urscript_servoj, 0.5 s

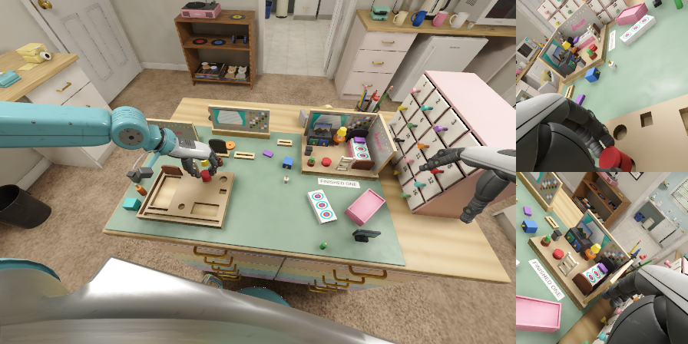R joints 94 85 -84 133 -107 61 -147, 416 -300 197, 0 0 -100, 94 34 0, 96, tips 15 -12 123, 21 106 124, 4 106 125. L joints 106 72 -124 120 83 -29 -6, 416 253 70, 0 -1 -100, -61 79 -1, 23, tips 16 -28 125, 24 -66 125, 6 -66 126. Torso joints 317. Base. Head 14 54. Camera 136 18 524, 57 14 -81, 24 -97 0
servoj([1.6478, 1.4838, -1.4663, 2.3259, -1.8637, 1.0604, -2.5598]) # right
rq_move(0) # right
set_thumb([0.015, -0.012, 0.123]) # right
set_index([0.021, 0.106, 0.124]) # right
set_middle([0.004, 0.106, 0.125]) # right
servoj([1.8441, 1.2634, -2.1619, 2.1009, 1.4486, -0.5146, -0.1052]) # left
rq_move(195) # left
set_thumb([0.016, -0.028, 0.125]) # left
set_index([0.024, -0.066, 0.125]) # left
set_middle([0.006, -0.066, 0.126]) # left
set_torso([0.317])
set_base([0.000, 0.000, 0.0000])
set_head([0.2459, 0.9408])

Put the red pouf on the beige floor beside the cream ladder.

servoj([1.6485, 1.4833, -1.4658, 2.3258, -1.8631, 1.0614, -2.5598]) # right
servoj([1.8167, 1.2803, -2.1526, 2.1147, 1.3864, -0.4899, -0.0807]) # left
rq_move(235) # left
set_thumb([0.016, -0.041, 0.121]) # left
set_index([0.023, -0.060, 0.124]) # left
set_middle([0.006, -0.058, 0.123]) # left
